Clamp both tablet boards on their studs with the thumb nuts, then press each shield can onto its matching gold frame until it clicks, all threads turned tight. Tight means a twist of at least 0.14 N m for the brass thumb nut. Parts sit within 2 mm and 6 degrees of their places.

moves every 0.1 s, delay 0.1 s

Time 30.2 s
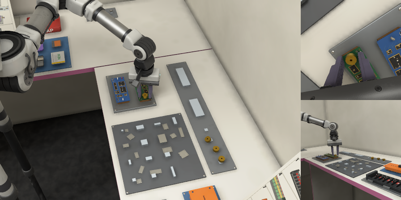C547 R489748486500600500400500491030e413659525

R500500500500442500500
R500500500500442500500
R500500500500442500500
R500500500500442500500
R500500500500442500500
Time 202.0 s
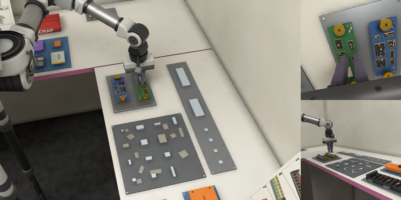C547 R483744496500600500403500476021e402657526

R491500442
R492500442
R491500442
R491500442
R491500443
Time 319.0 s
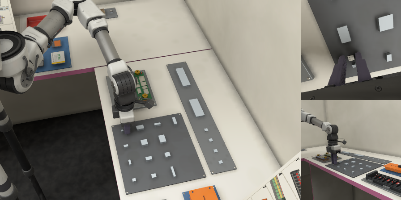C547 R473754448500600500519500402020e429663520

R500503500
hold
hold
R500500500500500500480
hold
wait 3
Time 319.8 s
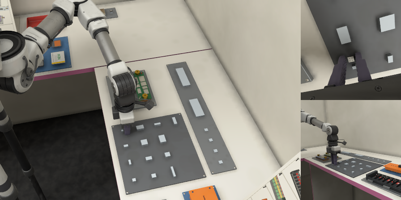C547 R473755448500600500519500402012e429663520

hold
hold
R500495500
R500489501500501500500
R500478506500507500500
R499471514500514500500
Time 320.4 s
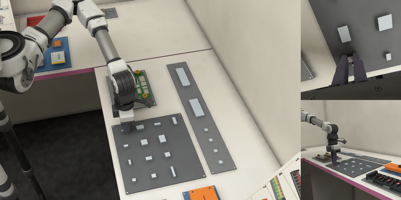C547 R473752448500600500518500402011e428662520

R498478525500526500500
R497491534500536500500
R498499539500541500500
R498500540500541500500
R497500540500542500500
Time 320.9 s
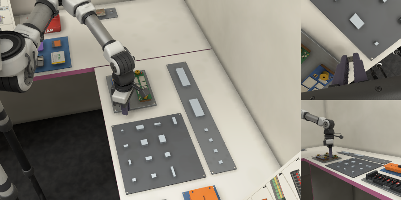C547 R472744466500600500456500410011e410655525

R496500540500542500500
R497500541500542500500
R498501539500541500500
R498505534500536500500
R498509527500529500500
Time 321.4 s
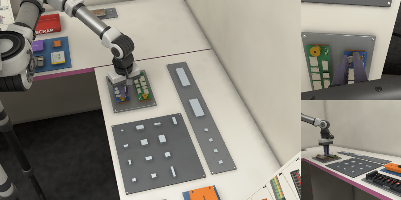C547 R471745486500600500408500462011e396655527

R499511516501517500500
R500510506501507500500
R500506500
hold
hold
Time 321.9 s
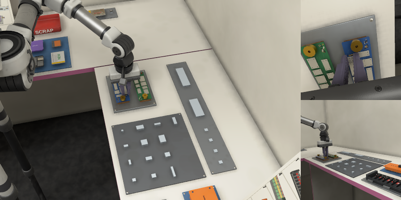C547 R470749490500600500403500477011e394657527

hold
R500502500
R500504499
R500504499
R500503500
hold
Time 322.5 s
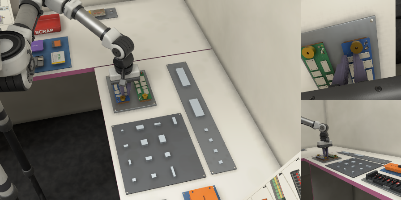C547 R470750490500600500403500477011e395658527

R500502500
hold
hold
R500502500500500499510
R500502500500500499504
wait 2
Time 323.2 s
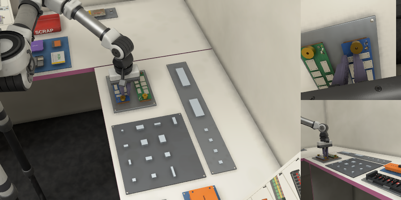C547 R470750490501600501403501477014e395658527

hold
hold
R500500500
R500497500e498502500
R500496500
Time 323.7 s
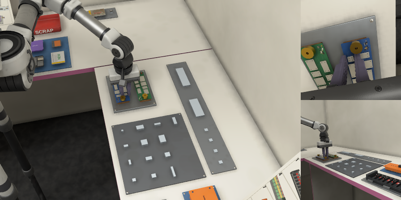C547 R470750490500600500403500477015e394658527

R500497501
hold
R500500501
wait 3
R500501500500500500485
hold
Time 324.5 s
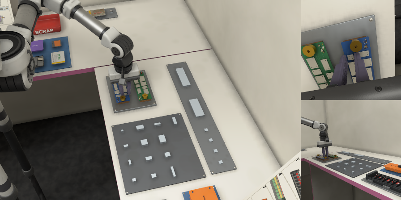C547 R470749490500600500403501477015e393658527

R500500500
hold
hold
hold
hold
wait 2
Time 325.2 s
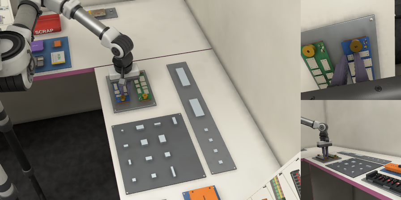C547 R470749490500600500403501477007e393658527

hold
R500501500
R500503500
R500505500
R500507500
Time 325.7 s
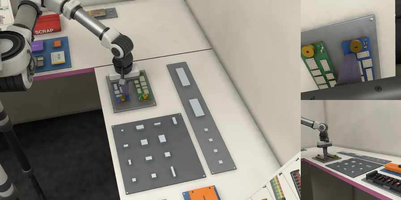C547 R470750490500600500403501477000e394659527

R500509500
R500512500
R499513500499500501500
R499513500
R500508500
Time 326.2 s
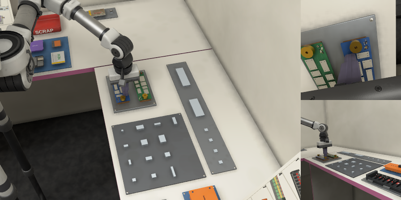C547 R470750490501600500403501477000e394659527

R500501500
R500492500
R500482500
R500480500
R500489500
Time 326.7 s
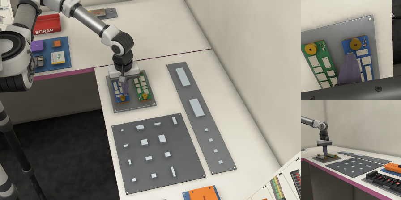C547 R470745490500600500403500477000e393656527

hold
hold
R500487500500502500540
R498474500500507500540
R494467500500519500540
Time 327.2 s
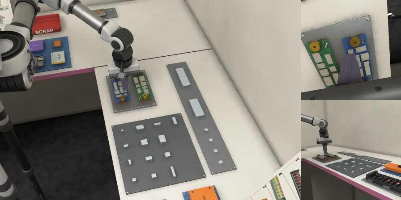C547 R470739490500600500402500481000e391652526

R490469500500531500540
R488476499500539500540
R488483499500541500540
R488487498500541500540
R488489499500541500540
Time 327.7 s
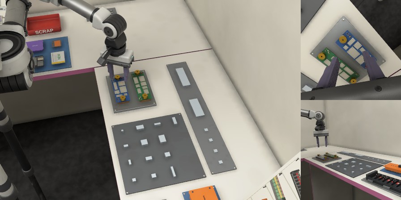C547 R464727490500600500411500545062e382649524

R489490499500538500540
R490491499500533500533
R494495499500520501500
hold
hold
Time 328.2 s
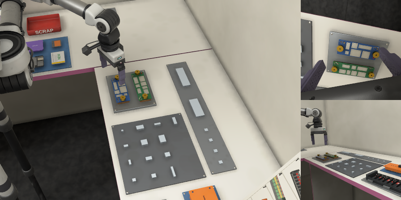C547 R460723489500600500440500580110e377651524

hold
hold
hold
hold
hold
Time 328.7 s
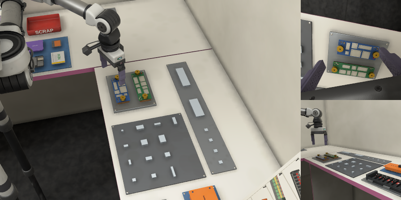C547 R460723489500600500440500580110e378651524

hold
hold
hold
hold
hold
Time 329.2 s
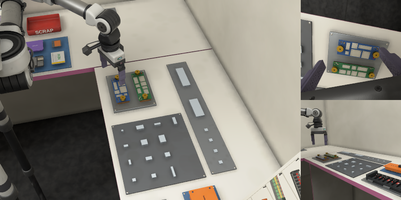C547 R460723489500600500440500580110e378651524

done
